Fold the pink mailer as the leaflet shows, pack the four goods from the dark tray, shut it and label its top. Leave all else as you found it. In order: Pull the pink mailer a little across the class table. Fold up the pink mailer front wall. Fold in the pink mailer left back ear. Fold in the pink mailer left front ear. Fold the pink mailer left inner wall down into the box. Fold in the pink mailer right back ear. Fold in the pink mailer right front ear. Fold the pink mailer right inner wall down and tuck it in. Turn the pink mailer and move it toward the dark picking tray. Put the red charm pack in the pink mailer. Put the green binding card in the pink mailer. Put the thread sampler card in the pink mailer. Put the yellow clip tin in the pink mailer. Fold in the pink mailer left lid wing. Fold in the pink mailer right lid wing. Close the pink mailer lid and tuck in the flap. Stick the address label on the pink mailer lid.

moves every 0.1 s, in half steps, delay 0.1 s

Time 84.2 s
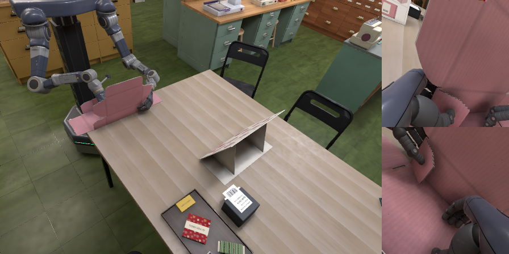C545 R406745512501600500581499442052t515513624i521581626m504579625r488580621l472582609e309715523 L444736520431543442436500577022t516468623i521432625m504430625r488432622l472430609e414728629

L497502490t500496499i500503500m500503500r500504500l500504500
Ri499496500 L500500491m500503500
L501500493
Rt501508500i500496500 Lt500495499i500503499m500502500
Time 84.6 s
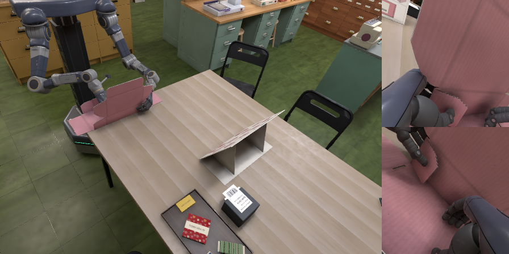C545 R406745512501600500581499442052t515513624i521581626m504579625r488580621l472582609e309715523 L444736519430542442436500577018t516466622i521434625m504432625r488435622l472433609e415727628

Ri500495500 Lt500493498i500504499
Lt501492498i500505499m500502500
Lt501492497i500506499m500502499
Rt501509500i500494499 L497500499t501492497i500507498m500502499
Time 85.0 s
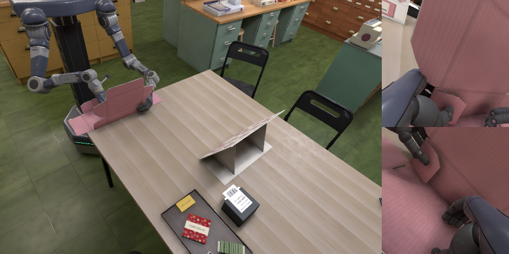C545 R406744511501600500581500442052t515513624i521581626m504579625r488580621l472582609e309715523 L444736518430542442436500577011t516461621i521435624m504434625r488436622l472434609e415727628

Lt500494498
Lt500497500i500507498m500503500r500504500l500503500
Ri500501500 Lt499505503i500503500m500501501
Ri500503501 Lt499504502
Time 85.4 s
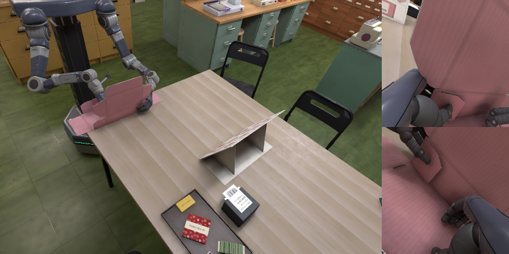C545 R406745512500600500581500442049t515514625i521575625m504580625r488580621l472582609e309715522 L444736518431542442436500577006t516458621i521438624m504437624r488437622l472435609e415727628

Ri500504501m500500502 Lt500502500
Li500501500
Rt501509499 Lt501495499i500504500m500502500r500502500l500503500
Ri500503500m500500501 Lt500498500i500503500
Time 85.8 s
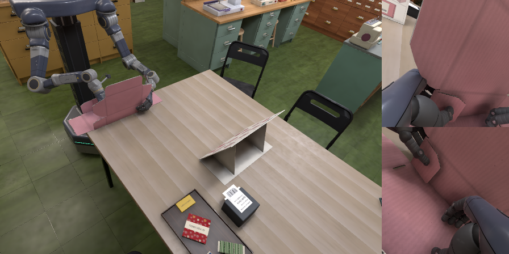C545 R406744512500600500581500442050t515514625i521578626m504580626r488580621l472582609e309715523 L444736518431543442436500577009t516462622i521438625m504437625r488440622l473437609e415727628

Li500504499
Lt500499500m500501500r500501500
Lt500499500i500502500
Lt500500499i500499500m500499500r500499500l500499500
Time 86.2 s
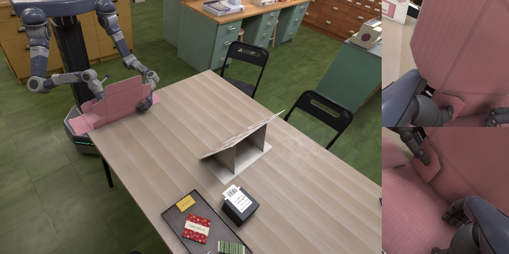C545 R406744512500600500581499442051t515514624i521580625m504580625r488580621l472582609e309715523 L444736518431543442436500577007t516461622i521439625m504439625r488442622l473440609e415727628

L499500503t500501500i500498500m500498500r500498500l500498500
L499500507t500499500i500501500m500501500r500499500l500499500
L504498512t500501500i499500500m500499500r500499500l500499500
L510496515i500500499m500499500r500499500l500498500
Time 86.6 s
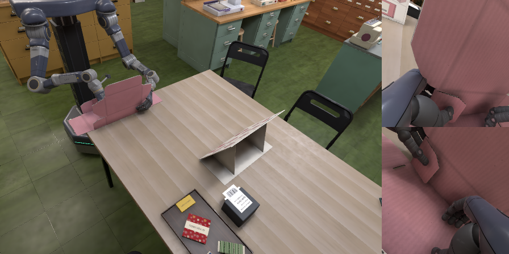C545 R406744512500600500581499442051t515514624i521580625m504580625r488580621l472582609e309715523 L444736519431543442436500577010t516462622i521436626m504437625r488439622l473438609e414728629

Rt501510500 L519492515501500497500t500514501i500490500m500491500r500485500l499487500
L528488515503500496500t500514502i500492500m500495500r500492499l500493500
L538484514505500493500t500518501i500490500m500491500r500489499l500490500
Rt500510499i500499500 L544484512508502489500t500516501i500486499m500488500r500489499l500487500
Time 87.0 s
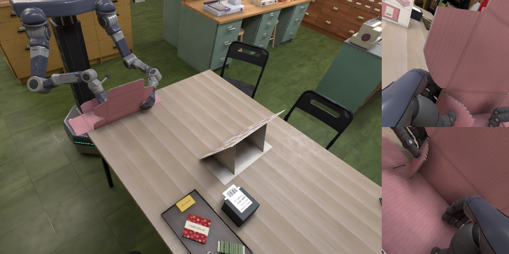C545 R406744512500600500581500442051t515514625i521580625m504580626r488580621l472582609e309715523 L449734523432545443436500577030t515474624i521427626m504431625r488429622l472429609e416727629

Rm500499500 L551474521507500492500i500490499r500489500
L555464539i500496500
L531474563499500498500r500498500
L494494586i500503501e474526551
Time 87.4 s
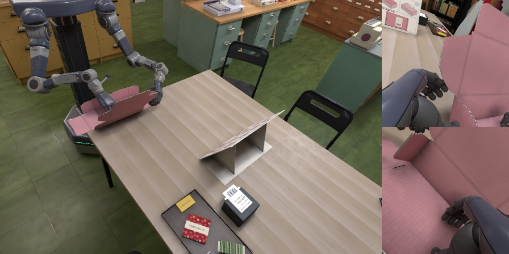C545 R406745512500600500581500442051t515514624i521580625m504580625r488580621l472582609e309715523 L460728530434550444436501577054t515487624i521417625m504419625r488418621l472417609e422723630

Ri500499500 L473508598498500496500
Rt501511499 L469510598
L471510598496502497500
Ri500498500 L471510598496502497500
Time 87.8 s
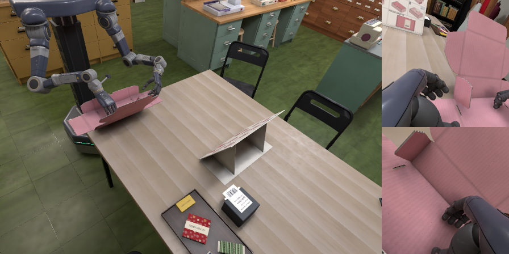C545 R406745512500600500581500442051t515514624i521580625m504580625r488580621l472582609e309715523 L455729552435551443435503576054t515488624i521419626m504419625r488418621l472416609e413730641

L466510598498502496500
Rm500498501 L463510597498502496500
L453510589498502496500
L439510580498502496500
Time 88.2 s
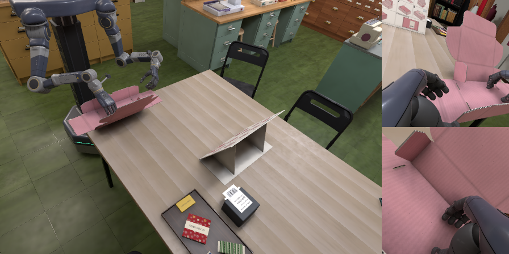C545 R406745512500600500581500442051t515514624i521580625m504580625r488580621l472582609e309715523 L447731573437552442435507576054t515488624i521419626m504419625r488418621l472416609e398735646

Ri500498500 L430512557498502496500
Ri500498500 L425516529498502496500
L424522491496502497500
Ri500498500 L427528456496502497500
